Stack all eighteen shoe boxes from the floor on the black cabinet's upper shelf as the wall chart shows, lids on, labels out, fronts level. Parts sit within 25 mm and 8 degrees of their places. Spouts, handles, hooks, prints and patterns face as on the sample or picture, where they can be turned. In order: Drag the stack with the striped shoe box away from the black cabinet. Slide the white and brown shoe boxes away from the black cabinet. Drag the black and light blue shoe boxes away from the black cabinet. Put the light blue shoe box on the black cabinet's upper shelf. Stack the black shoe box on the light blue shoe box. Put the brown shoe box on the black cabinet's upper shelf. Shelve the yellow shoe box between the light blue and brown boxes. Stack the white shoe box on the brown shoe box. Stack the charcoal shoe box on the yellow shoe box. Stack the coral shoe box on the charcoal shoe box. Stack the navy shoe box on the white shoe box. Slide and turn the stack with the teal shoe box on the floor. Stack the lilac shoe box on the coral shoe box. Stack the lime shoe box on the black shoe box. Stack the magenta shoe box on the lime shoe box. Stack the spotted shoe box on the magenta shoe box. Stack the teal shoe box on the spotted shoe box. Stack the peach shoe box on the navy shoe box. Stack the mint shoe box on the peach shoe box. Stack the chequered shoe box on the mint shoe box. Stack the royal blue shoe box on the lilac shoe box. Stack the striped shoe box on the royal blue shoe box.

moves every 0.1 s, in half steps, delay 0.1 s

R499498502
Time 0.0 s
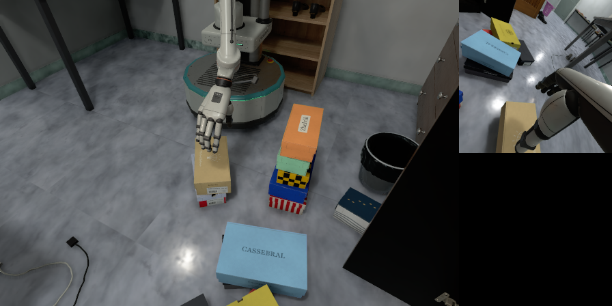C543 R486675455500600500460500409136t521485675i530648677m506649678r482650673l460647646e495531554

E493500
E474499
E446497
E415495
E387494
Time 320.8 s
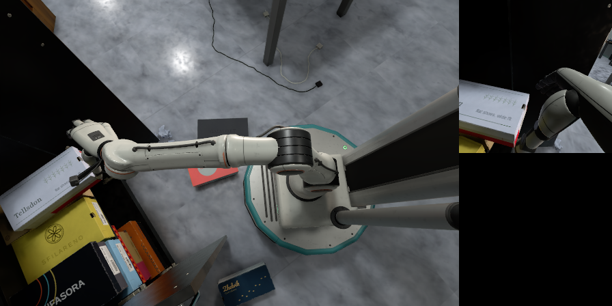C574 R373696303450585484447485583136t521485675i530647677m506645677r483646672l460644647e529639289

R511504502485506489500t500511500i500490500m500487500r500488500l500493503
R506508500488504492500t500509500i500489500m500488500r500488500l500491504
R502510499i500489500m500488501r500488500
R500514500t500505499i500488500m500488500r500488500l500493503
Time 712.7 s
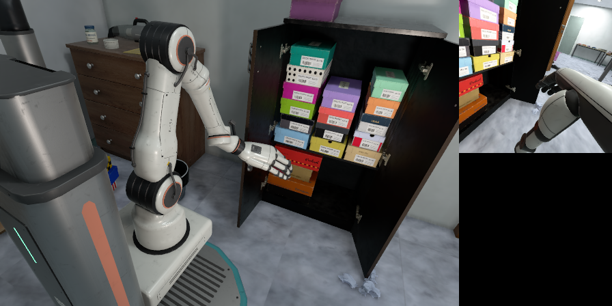C533 R544661472534588533593475473136t521482674i530651676m505651677r482652672l461646646e467530405

R501498498500500500500 B455520564
B461518556
B468515547
B477512534
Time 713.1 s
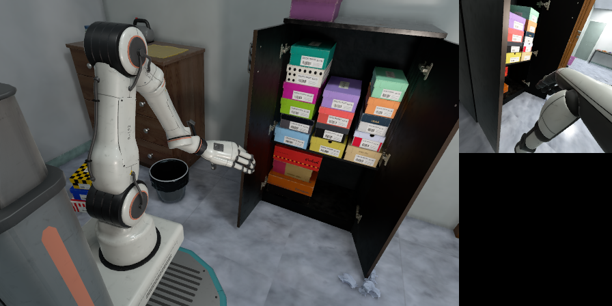C533 R507661476528588538596474491136t521482674i530651676m505651677r482652672l461646646e443530395

B485508522
B494504510
B502504508
B509509516
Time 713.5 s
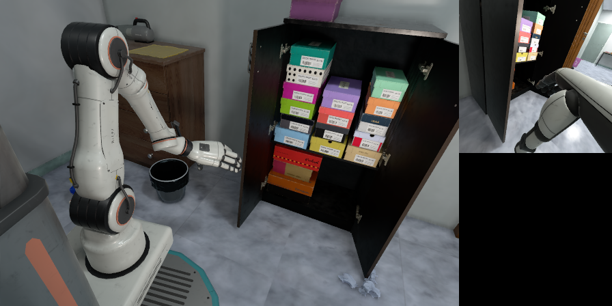C533 R496661476525588540597474496136t521482674i530651676m505652677r482652672l461646646e434530390

B515517528
R498500501 B520525540
B524532550
B528537559
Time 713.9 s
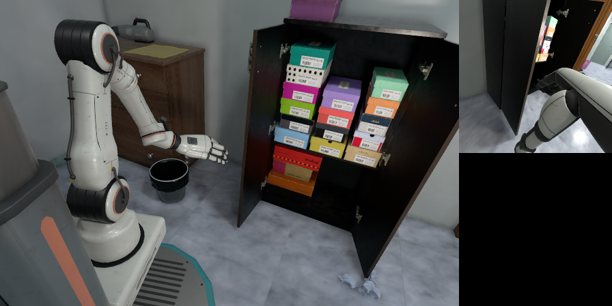C533 R477661491520588542597475506136t521482674i530651676m505652677r482652672l461646646e426529398

B531540566
B534544573
B535547575
B536548577
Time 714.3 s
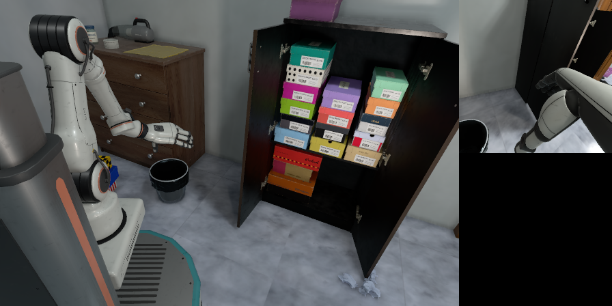C533 R433661516512588545593475526136t521482674i530651676m505652677r482652672l461646646e403530414

B535547576
B534546575
B532544571
B530539564
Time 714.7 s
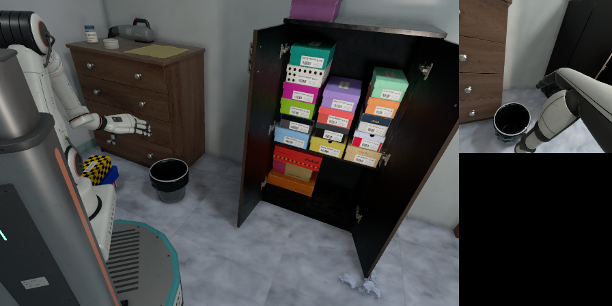C533 R378661533501588547585474546136t521482674i530651676m505652677r482652672l461646646e372530427

B527534557
B522528546
B517522536
B512515525
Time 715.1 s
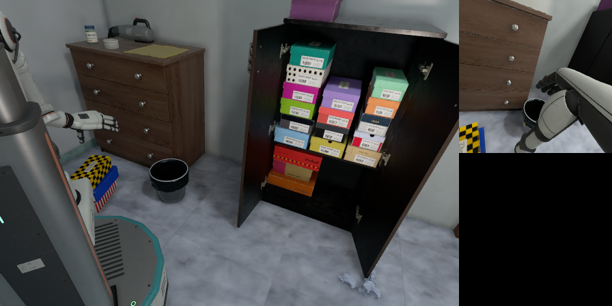C533 R338661536494588546576474559136t521482674i530651676m505652677r482652672l461646646e347530431

B506507512
hold
hold
hold
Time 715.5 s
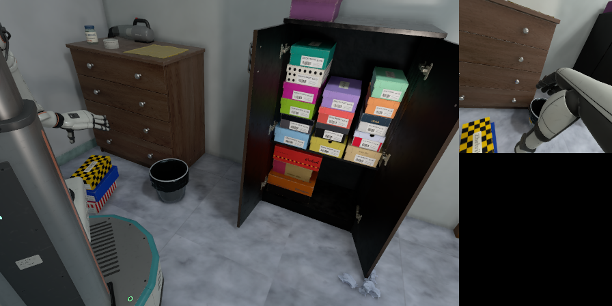C533 R330661536492588546574474562136t521482674i530651676m505652677r482652672l461646646e340530432

hold
R498510506500504500500
R493522514500508500500
R489536524500514500500
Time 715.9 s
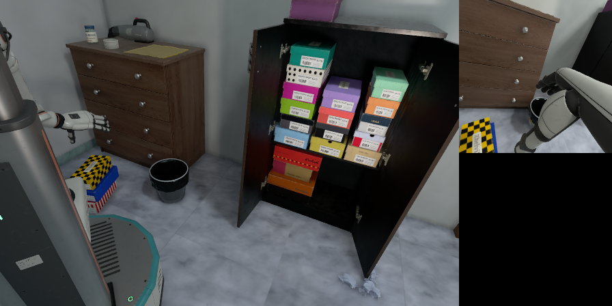C533 R330663537493588546576474560136t521482674i530651676m505652677r482652672l461646646e340530433

R485546529500518500500
R479558531500520500500
R474568533500524500500
R471572531502526500500
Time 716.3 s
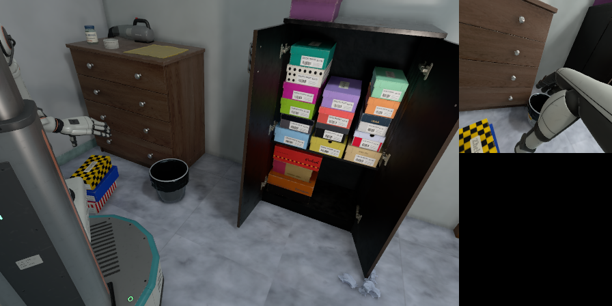C533 R326674544500588547583474549136t521482674i530651676m505652677r482652672l461646646e330537447

R467574527502526500500
R463574522500526500500
R459576518500526500500
R453574512500524500500
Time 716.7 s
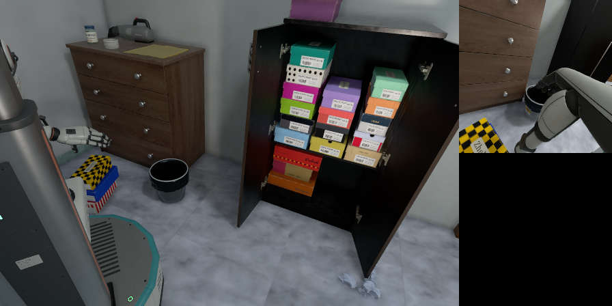C533 R319690550510588546592474530136t521482674i530651676m505652677r482652672l461646646e316553462

R452574510500524500500
R450570506500524502500
R452566502500522502500
R450562498500520502500
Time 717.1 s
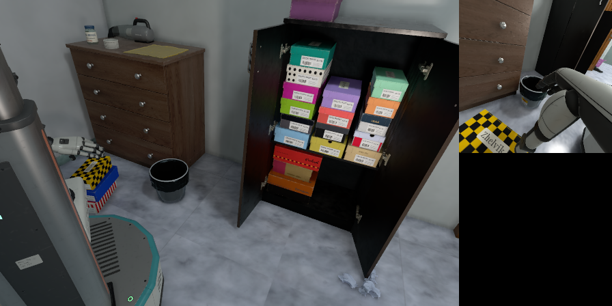C533 R309707551519588543596473511136t521482674i530651676m505652677r482652672l461646646e303573470

R450562494500518502500
R454560492500516502500
R462556492500514502500
R470552495500510502500
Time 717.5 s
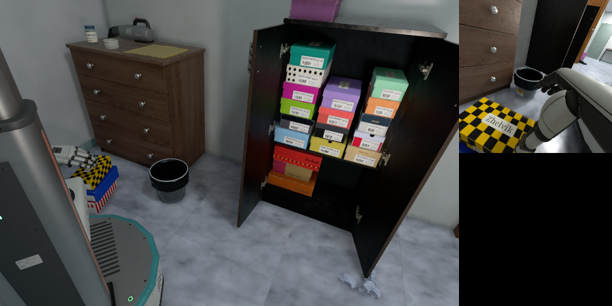C533 R299720550526588540596473497136t521482674i530651676m505652677r482652672l461646646e295591473

R482546497500506502500
R492536498
R498524498
R500512500
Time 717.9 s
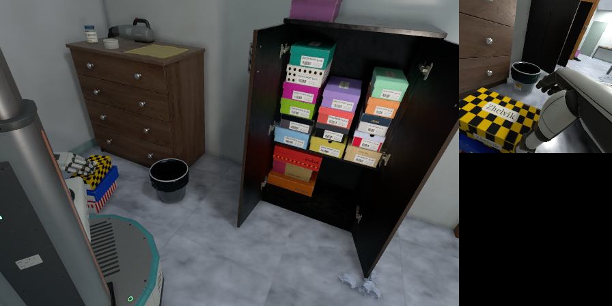C533 R296730549528588539596473492136t521482674i530651676m505652677r482652672l461646646e291604473

hold
hold
hold
hold
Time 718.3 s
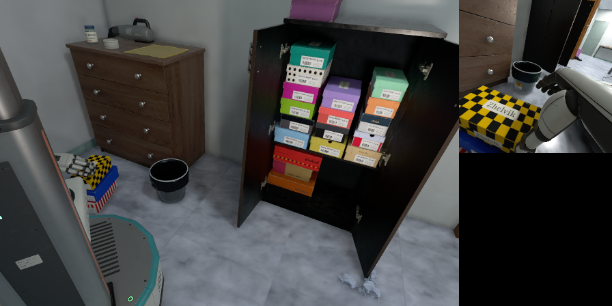C533 R295731549527588539596474493136t521482674i530651676m505652677r482652672l461646646e291605474

hold
R500498500
hold
R500498500
R500498500
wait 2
R500502498500498500500
R500508498500496500500
R500510498
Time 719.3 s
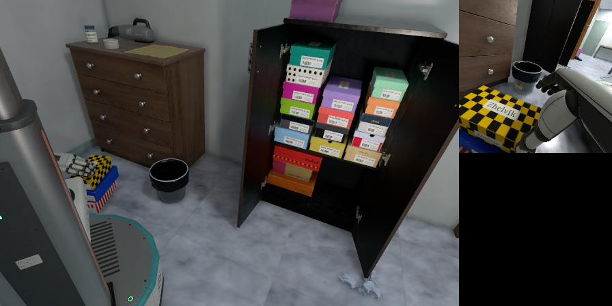C533 R295731549527588539596474493136t521482674i530651676m505652677r482652672l461646646e291605473

R500510498
R500510500
R502510500
R502510500
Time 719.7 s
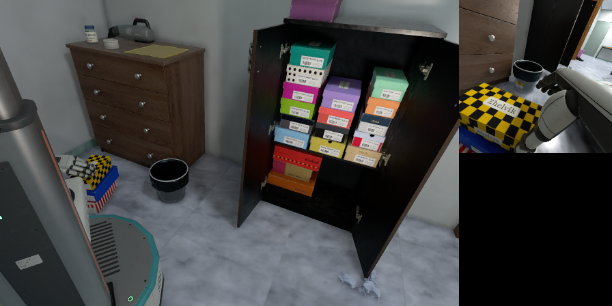C533 R295734548526588539596474495136t521482674i530651676m505652677r482652672l461646646e291608473

R500508500
R500510500
R500510498
R502510498
